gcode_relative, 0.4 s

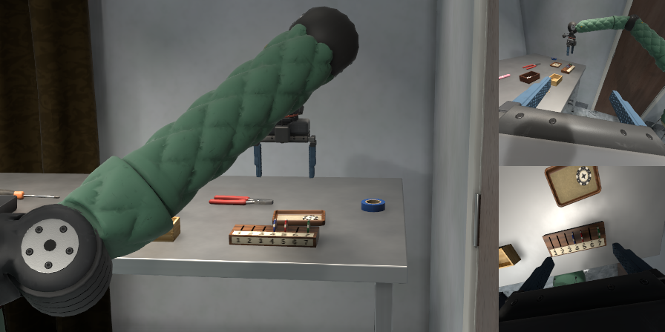R 819 -613 162, 0 0 -100, -21 -98 0, 110. L 716 110 242, -1 -100 -7, -100 1 -5, 110. Camera -1019 -479 619, 97 -3 -23, -4 -100 -3

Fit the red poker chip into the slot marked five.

M2
